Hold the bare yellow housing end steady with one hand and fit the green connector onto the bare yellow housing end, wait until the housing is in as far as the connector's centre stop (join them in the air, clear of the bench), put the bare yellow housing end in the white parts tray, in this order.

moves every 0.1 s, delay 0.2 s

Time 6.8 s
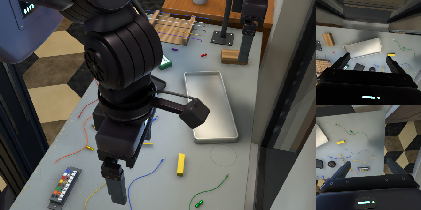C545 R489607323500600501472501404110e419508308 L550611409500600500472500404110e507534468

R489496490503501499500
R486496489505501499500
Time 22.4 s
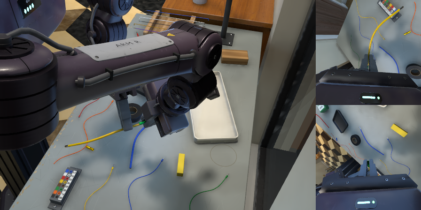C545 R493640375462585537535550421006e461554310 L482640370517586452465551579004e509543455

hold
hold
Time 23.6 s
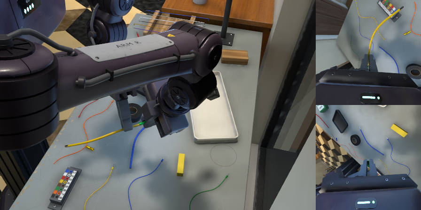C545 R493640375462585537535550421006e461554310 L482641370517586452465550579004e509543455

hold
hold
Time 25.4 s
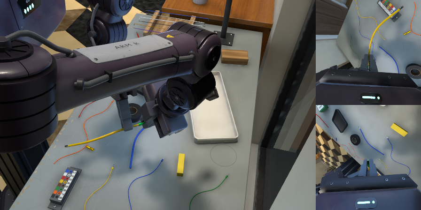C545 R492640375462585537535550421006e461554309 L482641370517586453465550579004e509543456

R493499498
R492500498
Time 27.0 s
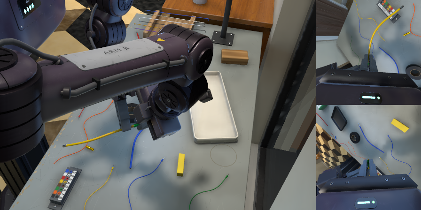C545 R489640374462585537535550421006e458554306 L481640370516586452466551579004e509543455

R498500500
R500500501
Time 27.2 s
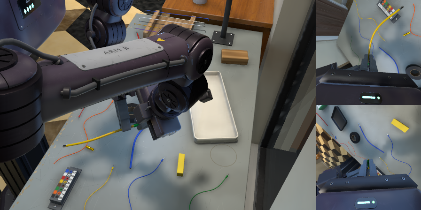C545 R489640374462585537535550421006e458554306 L481640370516586452465551579004e509543455

R501500502
R501500502
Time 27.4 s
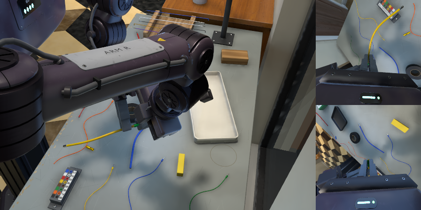C545 R489640374462585537535550421006e458554306 L482640370517586452465551579004e509543455

hold
R500499501
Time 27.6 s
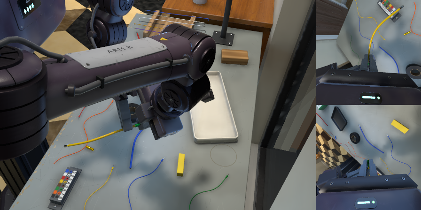C545 R490640374462585537535550421006e459554307 L482641370517586452465550579004e509543456

hold
hold
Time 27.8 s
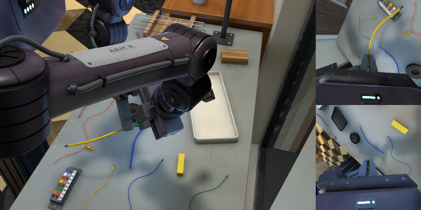C545 R490640374461585537535550421006e459554308 L483641370517586452465550579004e509543456

hold
hold
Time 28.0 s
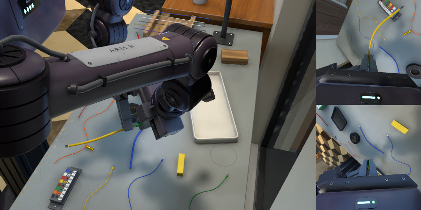C545 R490640374461585537535550421006e459554308 L483641370517586453465550579004e509543456

hold
R500499501
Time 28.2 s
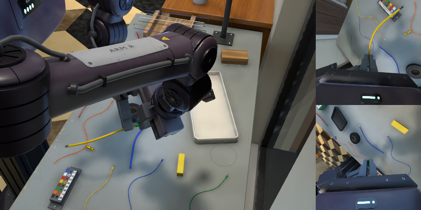C545 R490640374461585537535550421006e459554308 L483641370517586453465550579004e509543456

hold
hold
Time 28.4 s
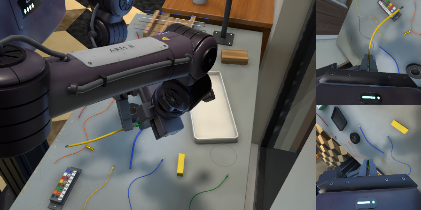C545 R490640374461585537535550421006e459554308 L483641370517586453465550579004e509543456

R500499501500500499515
R500499501500500499513
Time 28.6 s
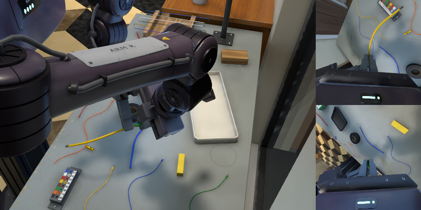C545 R490640374461585537535550421006e460554308 L483641370517586453465550579004e509543456

R500499501500500500500
hold
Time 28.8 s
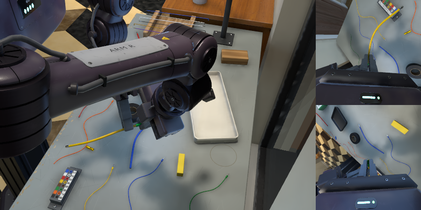C545 R490640374462585537535550421006e459554308 L483641370517586453465550579004e509543456

hold
hold
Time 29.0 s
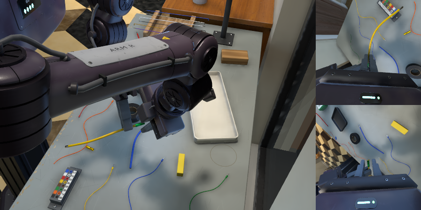C545 R491640374462585537535550421021e460554308 L482641370517586453465550579004e509543456

R503494499e503493505
R511486496499500499500e504481507
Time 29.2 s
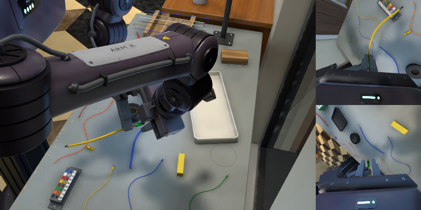C545 R491640374461585537535550421019e460554308 L482641370517586453465550579004e509543456

R522480487495500495500e504474510
R532479476490500489500e502471511
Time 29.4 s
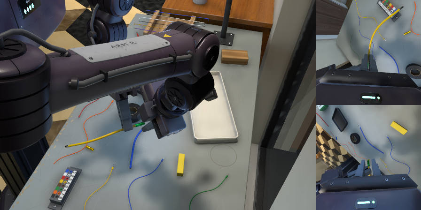C545 R492639374462585537535550421019e460553308 L482641370517586453465550579004e509543456

R538481466485500484500 L503500507501497502500
R539485460482500481500 L511502516502491506500
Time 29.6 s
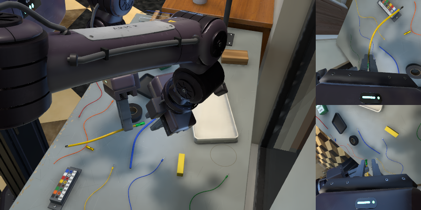C545 R498634370466588532537544418019e460547310 L482641370517586453465550579004e509543456

R534489464483500482500 L520504527503485510500
R526492473486500486500 L527507537504480512500e503503540
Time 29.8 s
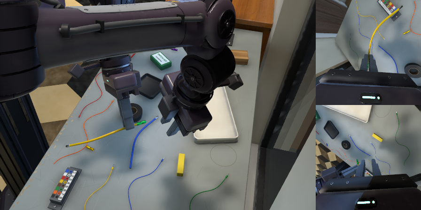C545 R507630361478595521542528414019e460541312 L484641372517587454461549578004e509543457

R516495484491500491500 L531508544505476513500e501503544
R506497494 L533507545505474514500e498505543
